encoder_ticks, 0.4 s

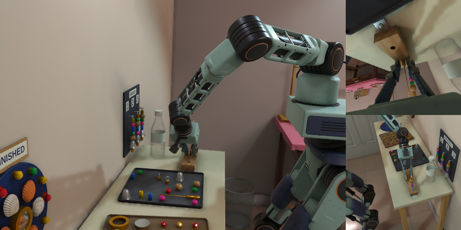R joints -50 78 -46 103 14 35 108, 447 -98 48, -9 -70 -71, 99 -12 -1, 22. Torso joints 390. Base. Camera 341 1151 499, 14 -96 -24, -99 -15 4
1484,2931,1526,3224,2208,2448,3275,22,390,0,0,2048

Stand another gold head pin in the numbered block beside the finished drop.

1473,2916,1523,3229,2206,2456,3274,22,390,0,0,2048
